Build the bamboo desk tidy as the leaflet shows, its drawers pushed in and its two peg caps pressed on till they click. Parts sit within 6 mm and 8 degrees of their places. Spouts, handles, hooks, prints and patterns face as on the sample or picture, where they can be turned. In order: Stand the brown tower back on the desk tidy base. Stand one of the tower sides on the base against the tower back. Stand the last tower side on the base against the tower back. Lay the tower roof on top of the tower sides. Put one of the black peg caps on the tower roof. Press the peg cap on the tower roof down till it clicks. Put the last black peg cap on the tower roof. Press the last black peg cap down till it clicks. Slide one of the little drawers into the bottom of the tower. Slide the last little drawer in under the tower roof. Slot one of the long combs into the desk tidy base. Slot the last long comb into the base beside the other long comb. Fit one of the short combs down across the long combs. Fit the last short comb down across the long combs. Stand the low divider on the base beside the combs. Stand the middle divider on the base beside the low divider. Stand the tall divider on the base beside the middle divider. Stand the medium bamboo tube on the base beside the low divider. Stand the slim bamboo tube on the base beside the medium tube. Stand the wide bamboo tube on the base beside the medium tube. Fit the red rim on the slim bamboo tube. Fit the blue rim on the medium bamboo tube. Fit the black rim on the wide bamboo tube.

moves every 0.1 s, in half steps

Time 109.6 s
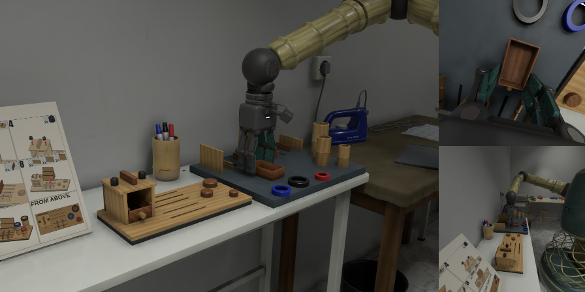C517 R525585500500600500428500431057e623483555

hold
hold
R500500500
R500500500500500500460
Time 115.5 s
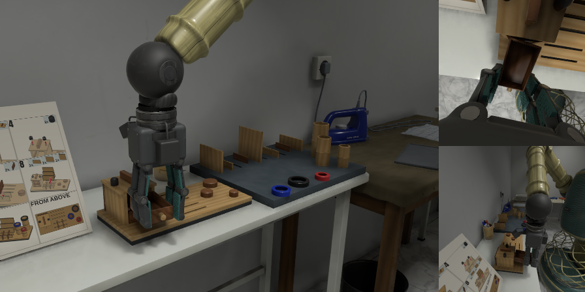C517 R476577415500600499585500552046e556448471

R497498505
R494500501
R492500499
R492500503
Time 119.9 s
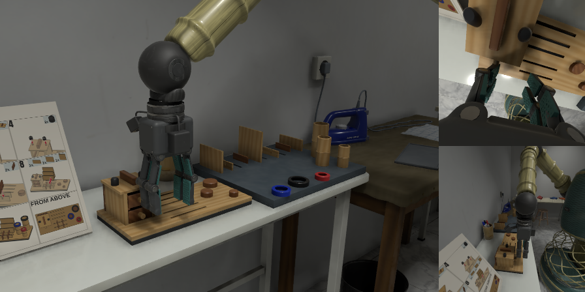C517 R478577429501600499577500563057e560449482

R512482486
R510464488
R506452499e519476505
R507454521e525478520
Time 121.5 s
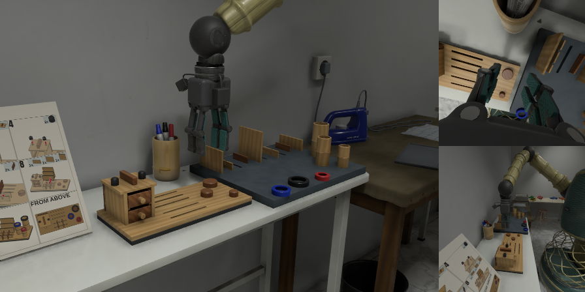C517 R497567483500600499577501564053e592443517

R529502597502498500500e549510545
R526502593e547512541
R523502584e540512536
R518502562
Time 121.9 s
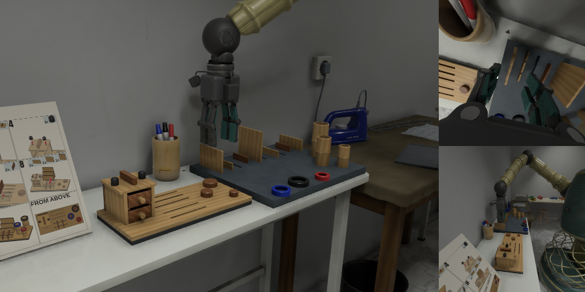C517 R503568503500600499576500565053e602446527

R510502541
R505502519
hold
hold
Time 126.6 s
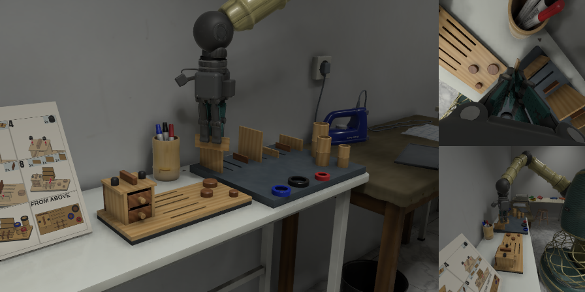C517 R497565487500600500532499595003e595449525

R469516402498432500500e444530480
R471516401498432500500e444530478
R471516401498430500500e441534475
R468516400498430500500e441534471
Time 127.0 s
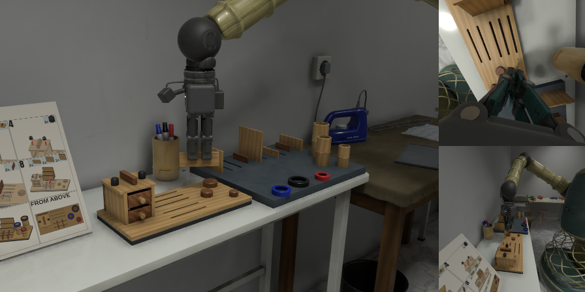C517 R491568469501600500488500599003e583456519

R469518404500432500500e441536469
R473526415500442500500e445538470
R479534430498452500500e454538475
R487536457498470500500e470532486
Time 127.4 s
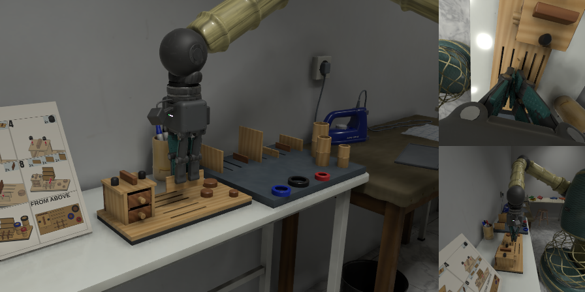C517 R485574447501600500440501580003e570464512

R495530483500488502500
R500516498
hold
R500500500
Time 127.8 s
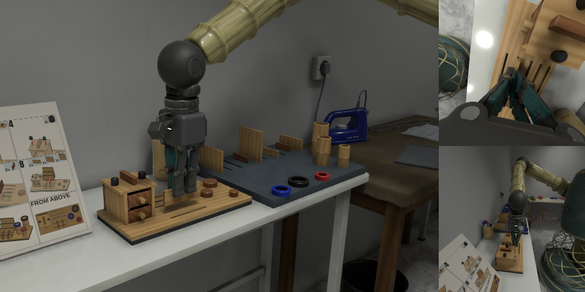C517 R484578445500600500436500577003e568466511

hold
hold
hold
hold
R500506502493500505500
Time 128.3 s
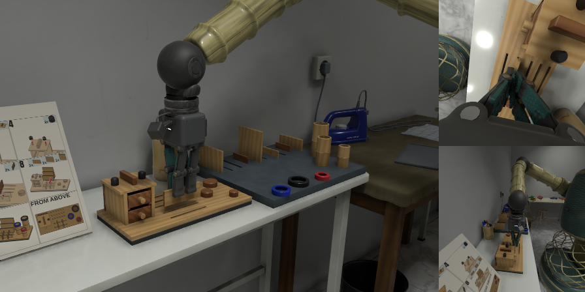C517 R484578445500600500436500577003e568466511

R498512502489500510500
R498514502491500509500
R498512500
R500508500
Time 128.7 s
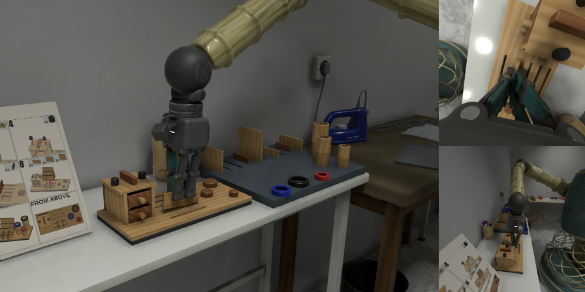C517 R484581446495600495436501577003e570469515

R498504502
R498504502
R498504502
R503504504
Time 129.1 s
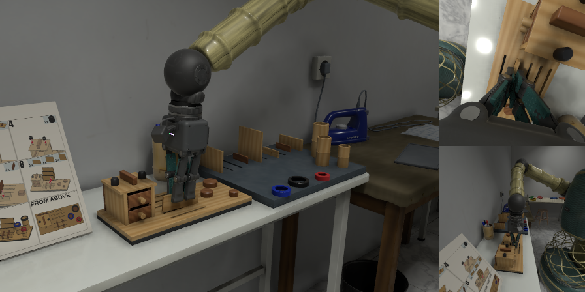C517 R483582446495600494436501577003e570469515

R505502503502500500500
R502504502505500495500
R500506498507500493500e483504484
R498508498507500493500
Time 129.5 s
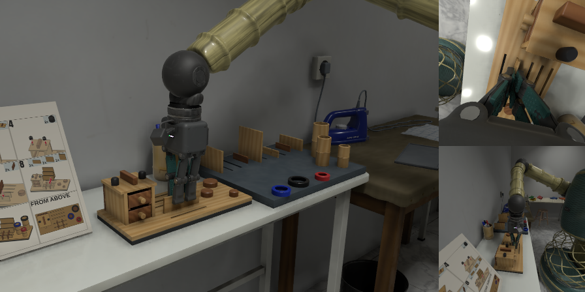C517 R484583446498600497436501577003e568469514

R498508498505500493500
R500506498
hold
R500502500
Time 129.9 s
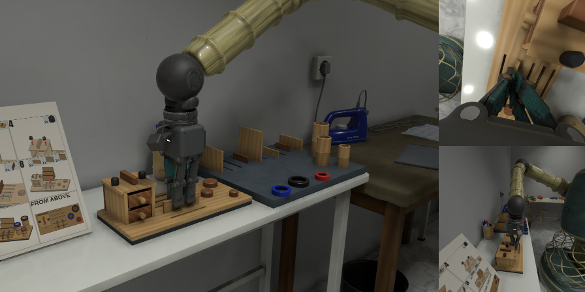C517 R484584446501600499436501577003e567470512

hold
hold
R500508500
R500514498
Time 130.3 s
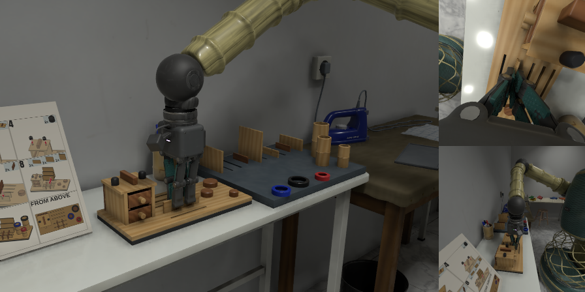C517 R483584446501600499436501577003e566470512

R500516498
R500518500
R500518500
hold
R500512500
R500506500
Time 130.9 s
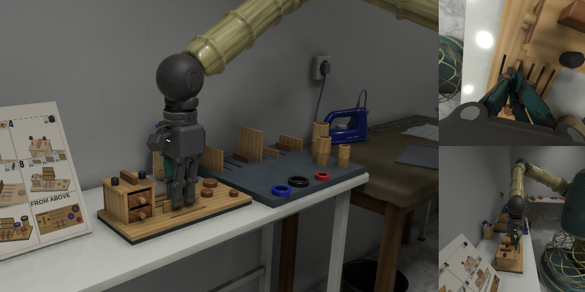C517 R483584446501600499436501577003e566470511

R500504500
hold
hold
R500504500500500500510
R500504500500500500506
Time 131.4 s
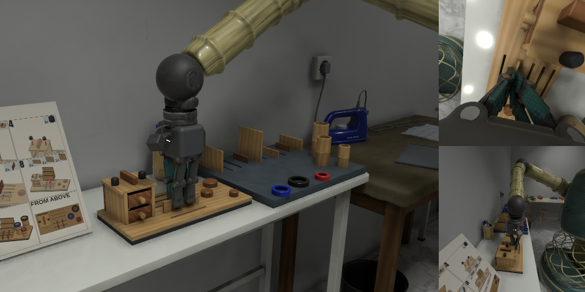C517 R483584446501600499436501577009e566470511

hold
hold
hold
hold
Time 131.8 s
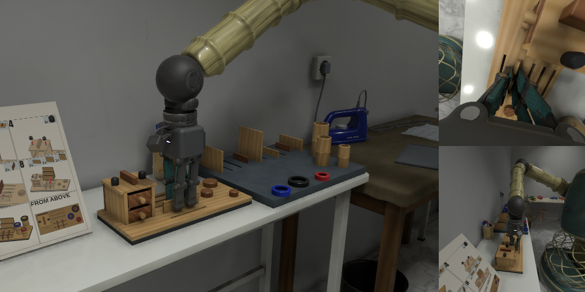C517 R483585446501600499436501577012e566470511

hold
hold
R500486500500500500505
R500470500e509490505
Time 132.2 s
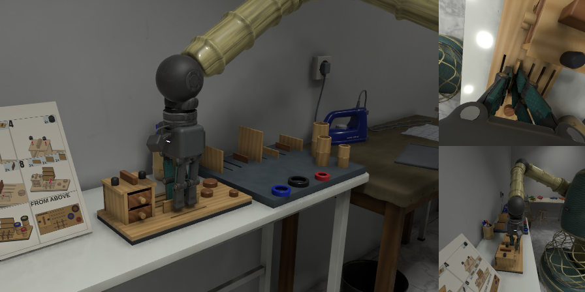C517 R483584446501600499436501577012e566469511

R502456502e515482506
R505450507500504500500e519474505
R516454528500514500500e533468517
R530462550500526500500e549466531
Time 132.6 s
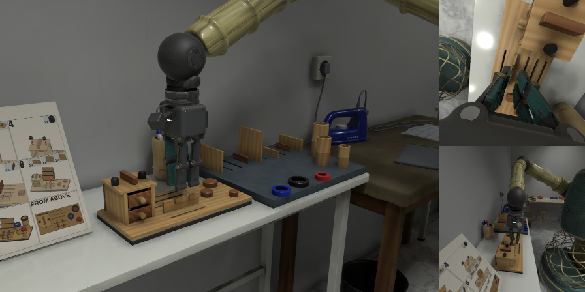C517 R485574448501600499440501580017e571464514

R541472567500532500500e558468538
R544478574500536500500e563470539
R544480576500538500500e563472539
R544480576500538500500e564474537
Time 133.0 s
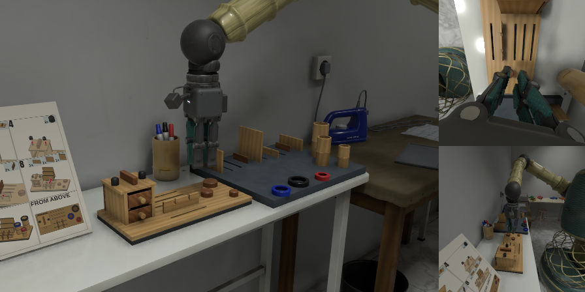C517 R493569462500600499460501591017e585457522

R544482576500538498500e564474533
R544482574500536498500e563476529
R544480576502536500500e565476529
R544480576502538500500e567478526
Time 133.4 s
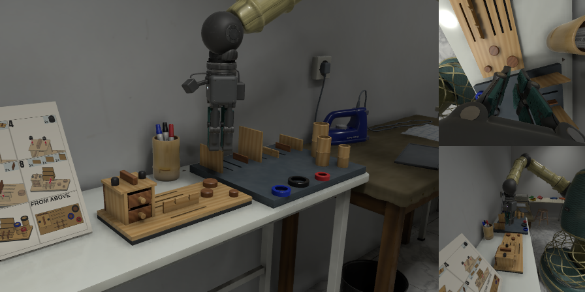C517 R502565478500600499486501599017e599452529

R544482576500538500500e564480525
R544482574500538498500e564480523
R544480574502536498500e564482519
R544482576502536500500e565484516
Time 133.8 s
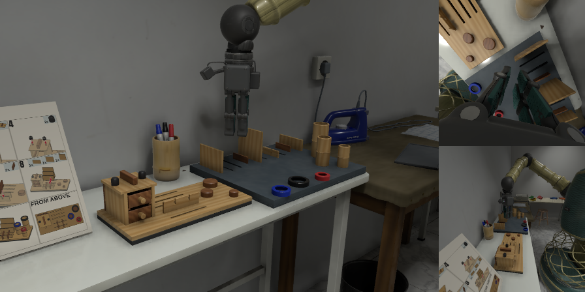C517 R513560497500600499518501598017e614448534

R544486576500538500500e563488517
R544488576500538500500e561490517
R544494574502538498500e557492516
R544498574502536500500e552494512
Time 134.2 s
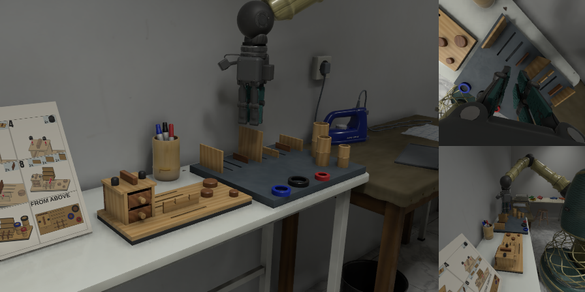C517 R523558514500600499545501589017e628446538

R544506574500536500500e550498513
R544512574500538500500e548504513
R541524573502536500500e539508514
R538538565502532498500e529514516
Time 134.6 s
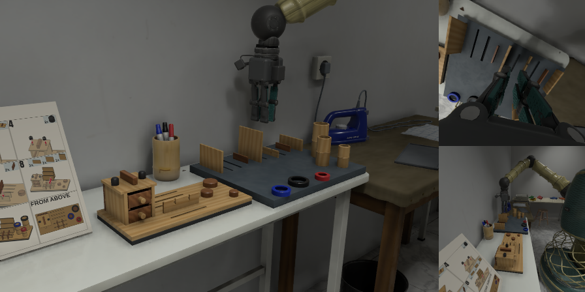C517 R533561530499600500568501573017e638447542

R527556546500522498500e508520515
R514570526500514500500e490526514
R504558512e483520509
R500536502e486512504
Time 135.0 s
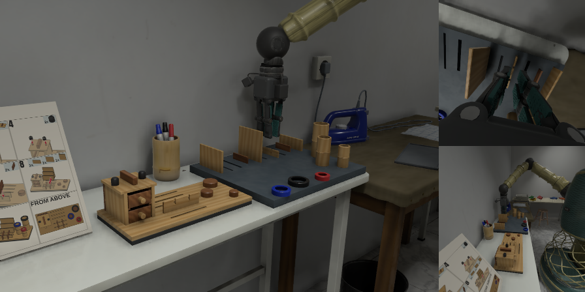C517 R536574537500600499576501565017e638451545

R500516498e492506501
Re498502500
hold
hold
hold
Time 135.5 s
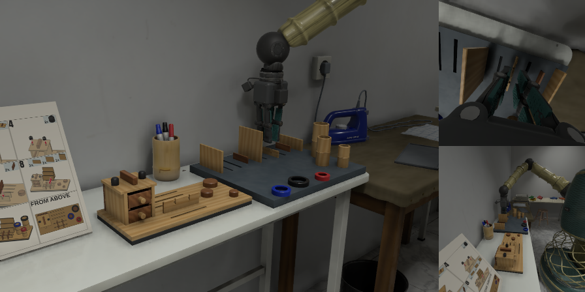C517 R537576537500600500576501565017e637452545

R500508500
R500520500500500498500
R498532500
R498536500
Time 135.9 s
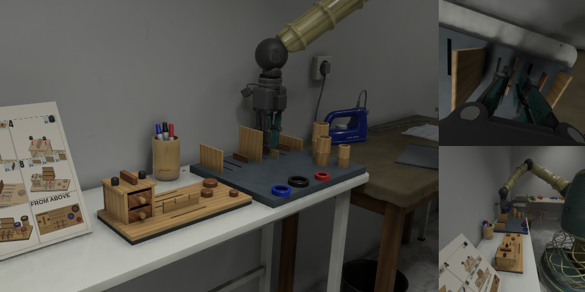C517 R536581537501600499576500565017e635454545

R500530500e489516508
R500520498e495512507
R500510498
hold
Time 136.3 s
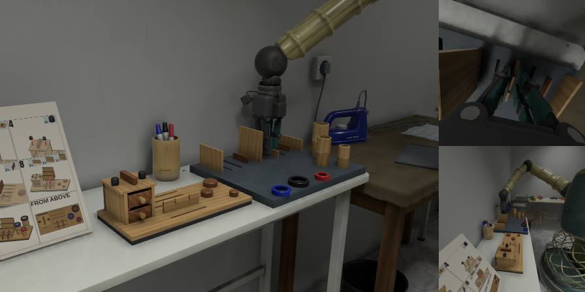C517 R536585537501600499576500565017e633456546

hold
R500498500500500500483
hold
hold
hold
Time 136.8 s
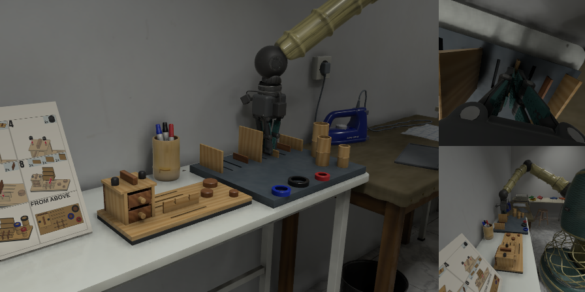C517 R536585537501600499576500565003e633456546

hold
hold
R500486500
R500470498
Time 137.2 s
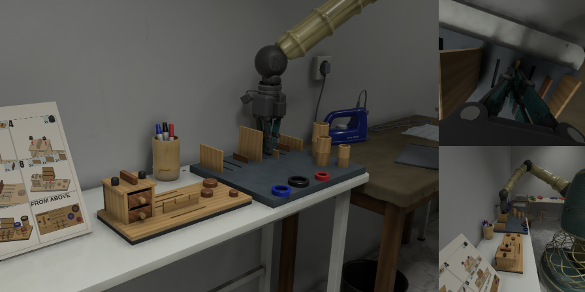C517 R536584537501600499576500565003e633456546

R499444494500498500500e521476491
R496424488500496500500e524470488
R488412476500490500500e520466483
R480414461500482498500e505466479
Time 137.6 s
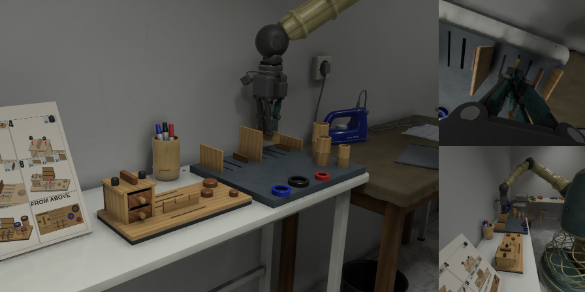C517 R535569534500600499574500568003e638449543

R471432442500474498500e487472480
R465452430500468500500e473480482
R462478425500464500500e461492486
R462494423500464500500e453500487
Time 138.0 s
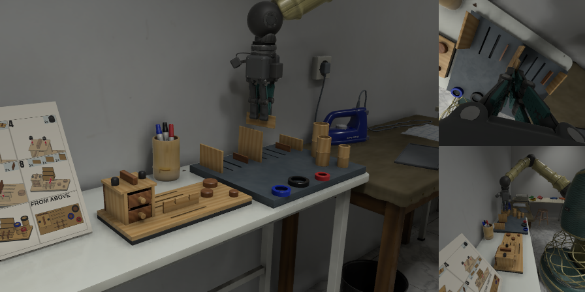C517 R528558520501600500556500583003e633445539

R462506423500464500500e447504486
R462512421500464500500e443506486
R462514421498464500500e441510487
R462516423498464500500e441510485
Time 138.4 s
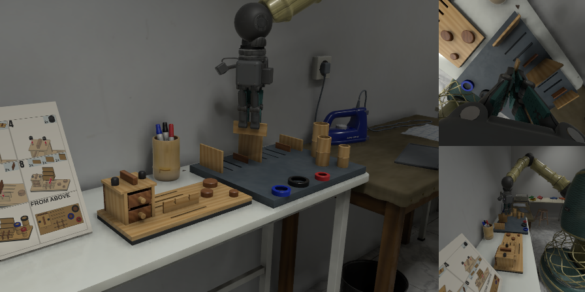C517 R521559505501600501535499594003e620446536

R460516423498466500500e441512483
R462516423500466500500e438514481
R462516423500464502500e440514479
R462514421498464502500e440516479
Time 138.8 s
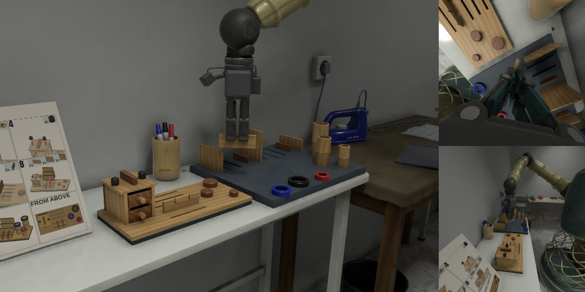C517 R511563486501600500506500600003e607448531

R462514423498464500500e438518477
R462516423500464500500e437518473
R462516421500464500500e437520471
R462514421498464500500e439522469
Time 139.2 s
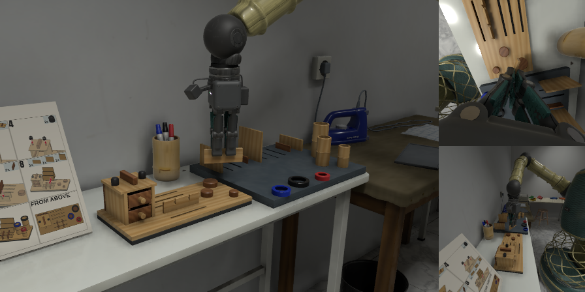C517 R503567470501600500479500598003e593452525

R462516423498464500500e441524469
R462516423500466502500e440524467
R462514423500466502500e442524464
R462518423500464500500e442526462
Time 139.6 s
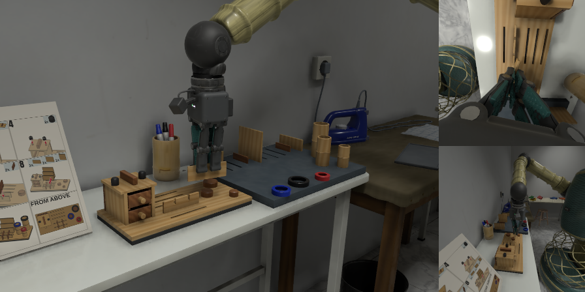C517 R495570453501600500454500589003e579457517

R465526428498468500500e444532464
R471534440498472500500e451532469
R482532462500482502500e467526481
R494526485500492502500e482518491
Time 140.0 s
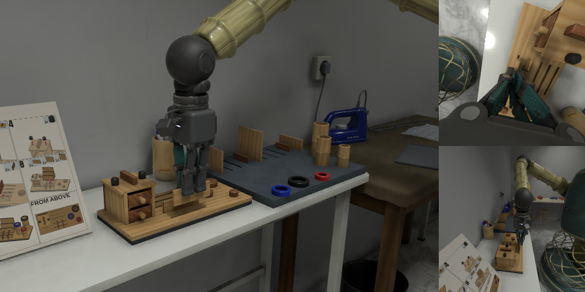C517 R488577440501600500437500577003e569464510

R497514496
hold
hold
hold
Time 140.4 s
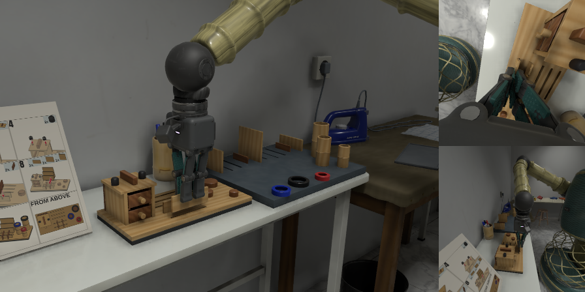C517 R488578440500600500436500577003e568465510

hold
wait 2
R499506504495500507500
R499512508490500512500
R501512508
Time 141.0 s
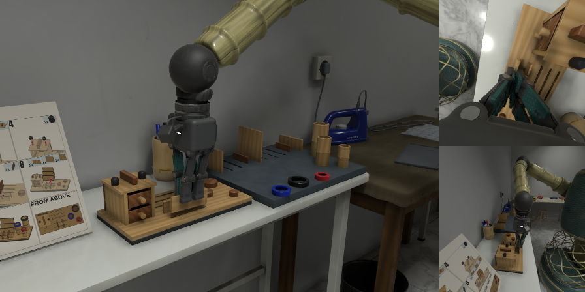C517 R488580440496600496436500577003e570466513

R501510504
R498508500
R498506500
R498504502
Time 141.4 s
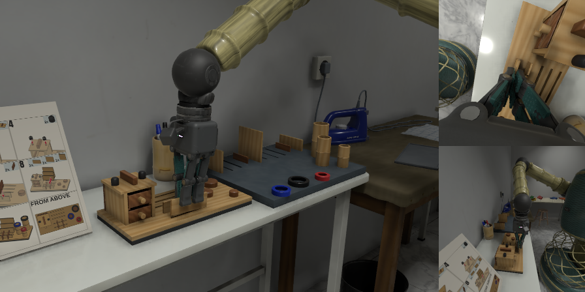C517 R488581441495600495436500577003e570467514

R498504502
R501502504
R505504503
R502504502504500497500
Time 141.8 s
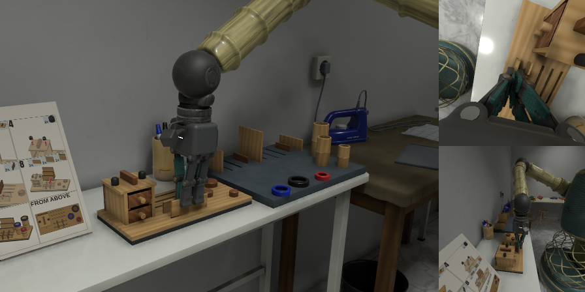C517 R488582441495600495436501577003e570467514

R500506500507500493500
R500508498507500491500
R500508498505500493500
R500506500504500497500
